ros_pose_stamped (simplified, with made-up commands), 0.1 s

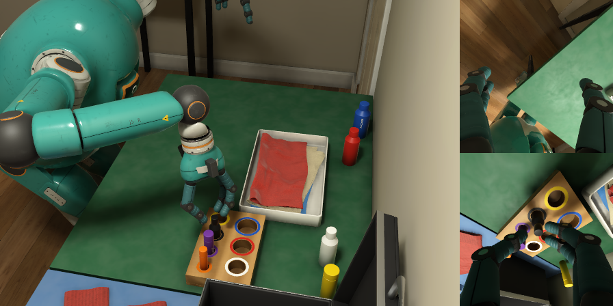R 481 -416 93, 18 -14 -97, 67 74 2, 25, tips 0 -22 145, 12 20 146, -12 20 146. L 381 306 203, 8 0 -100, 71 -71 6, 126, tips 0 75 145, 12 -74 146, -12 -74 146. Base. Camera 677 -1164 847, -16 77 -62, 98 21 0
right_pose: {position: {x: 0.4813, y: -0.4161, z: 0.0930}, orientation: {x: 0.359, y: 0.926, z: -0.034, w: 0.111}}
right_gripper: {position: 0.0248}
right_thumb: {thumb_x: 0.0000, thumb_y: -0.0216, thumb_z: 0.1452}
right_index: {index_x: 0.0115, index_y: 0.0203, index_z: 0.1461}
right_middle: {middle_x: -0.0115, middle_y: 0.0204, middle_z: 0.1459}
left_pose: {position: {x: 0.3814, y: 0.3065, z: 0.2031}, orientation: {x: 0.923, y: 0.383, z: 0.038, w: 0.017}}
left_gripper: {position: 0.1261}
left_thumb: {thumb_x: 0.0000, thumb_y: 0.0748, thumb_z: 0.1452}
left_index: {index_x: 0.0115, index_y: -0.0737, index_z: 0.1465}
left_middle: {middle_x: -0.0115, middle_y: -0.0737, middle_z: 0.1464}
base: {forward: 0.0000, left: 0.0000, turn_left: 0.000}

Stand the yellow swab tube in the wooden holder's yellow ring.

right_pose: {position: {x: 0.4812, y: -0.4161, z: 0.1090}, orientation: {x: 0.359, y: 0.926, z: -0.034, w: 0.111}}
right_gripper: {position: 0.0246}
right_thumb: {thumb_x: 0.0000, thumb_y: -0.0217, thumb_z: 0.1452}
right_index: {index_x: 0.0115, index_y: 0.0204, index_z: 0.1460}
right_middle: {middle_x: -0.0115, middle_y: 0.0198, middle_z: 0.1458}
left_thumb: {thumb_x: 0.0000, thumb_y: 0.0754, thumb_z: 0.1460}
left_index: {index_x: 0.0115, index_y: -0.0740, index_z: 0.1464}
left_middle: {middle_x: -0.0115, middle_y: -0.0741, middle_z: 0.1464}
